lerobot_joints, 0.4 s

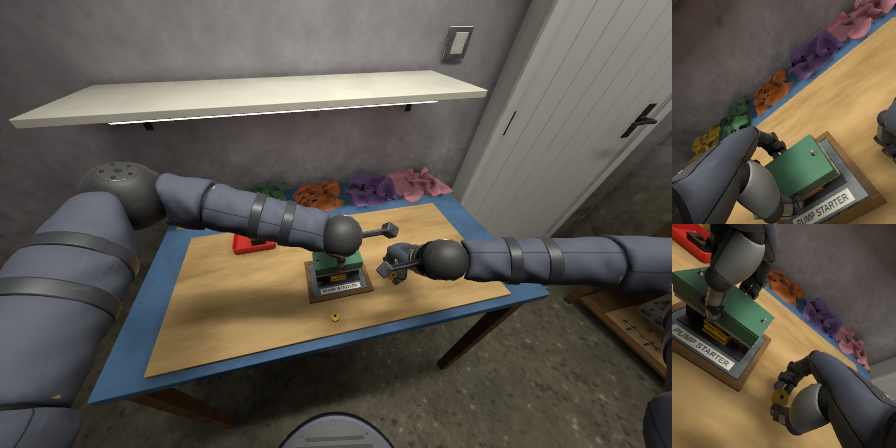R joints 88 55 -108 128 39 -63 79, 469 -168 58, 0 0 -100, 98 18 0, 17, tips 16 31 124, 24 63 126, 7 63 125, -10 41 57, -21 41 52. L joints 96 12 -107 107 55 -85 111, 502 -17 95, 0 0 -100, -98 -18 0, 53, tips 15 -11 124, 23 -79 125, 6 -79 125, -10 -42 56, -22 -42 51. Torso joints 650. Base. Head -2 43. Camera 133 -3 566, 73 -2 -69, -3 -100 0
{"right_j1.pos": 88.1, "right_j2.pos": 55.2, "right_j3.pos": -108.5, "right_j4.pos": 128.4, "right_j5.pos": 38.6, "right_j6.pos": -63.1, "right_j7.pos": 79.2, "right_grip.pos": 18, "right_thumb_x.pos": 15.6, "right_thumb_y.pos": 30.7, "right_thumb_z.pos": 124.4, "right_index_x.pos": 24.3, "right_index_y.pos": 62.6, "right_index_z.pos": 125.7, "right_middle_x.pos": 6.7, "right_middle_y.pos": 63.4, "right_middle_z.pos": 125.3, "right_ring_x.pos": -10.1, "right_ring_y.pos": 40.5, "right_ring_z.pos": 56.8, "right_little_x.pos": -21.3, "right_little_y.pos": 40.6, "right_little_z.pos": 51.7, "left_j1.pos": 96.3, "left_j2.pos": 12.3, "left_j3.pos": -107.2, "left_j4.pos": 107.2, "left_j5.pos": 55.3, "left_j6.pos": -84.7, "left_j7.pos": 111.5, "left_grip.pos": 55, "left_thumb_x.pos": 15.1, "left_thumb_y.pos": -11.1, "left_thumb_z.pos": 124.3, "left_index_x.pos": 23.4, "left_index_y.pos": -78.9, "left_index_z.pos": 125.4, "left_middle_x.pos": 6.4, "left_middle_y.pos": -78.8, "left_middle_z.pos": 125.5, "left_ring_x.pos": -10.5, "left_ring_y.pos": -42.4, "left_ring_z.pos": 56.1, "left_little_x.pos": -22.2, "left_little_y.pos": -42.2, "left_little_z.pos": 50.8, "t1.pos": 649.7, "forward.pos": 0.0, "left.pos": 0.0, "turn_left.pos": 0.0, "pan.pos": -1.9, "tilt.pos": 43.2}

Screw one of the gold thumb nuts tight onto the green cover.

{"right_j1.pos": 90.0, "right_j2.pos": 56.5, "right_j3.pos": -108.8, "right_j4.pos": 127.7, "right_j5.pos": 42.6, "right_j6.pos": -57.1, "right_j7.pos": 69.8, "right_grip.pos": 3, "right_thumb_x.pos": 16.9, "right_thumb_y.pos": 45.7, "right_thumb_z.pos": 120.2, "right_index_x.pos": 22.8, "right_index_y.pos": 55.0, "right_index_z.pos": 123.6, "right_middle_x.pos": 6.3, "right_middle_y.pos": 55.4, "right_middle_z.pos": 122.2, "right_ring_x.pos": -10.0, "right_ring_y.pos": 42.4, "right_ring_z.pos": 56.0, "right_little_x.pos": -20.9, "right_little_y.pos": 40.6, "right_little_z.pos": 51.4, "left_j1.pos": 96.4, "left_j2.pos": 12.3, "left_j3.pos": -107.1, "left_j4.pos": 107.2, "left_j5.pos": 55.5, "left_j6.pos": -84.8, "left_j7.pos": 111.3, "left_grip.pos": 62, "left_thumb_x.pos": 16.1, "left_thumb_y.pos": -6.7, "left_thumb_z.pos": 124.5, "left_index_x.pos": 23.5, "left_index_y.pos": -82.6, "left_index_z.pos": 125.6, "left_middle_x.pos": 6.5, "left_middle_y.pos": -82.6, "left_middle_z.pos": 125.9, "left_ring_x.pos": -10.7, "left_ring_y.pos": -42.6, "left_ring_z.pos": 56.0, "left_little_x.pos": -21.6, "left_little_y.pos": -41.8, "left_little_z.pos": 51.0, "t1.pos": 649.8, "forward.pos": 0.0, "left.pos": 0.0, "turn_left.pos": 0.0, "pan.pos": -1.9, "tilt.pos": 43.2}
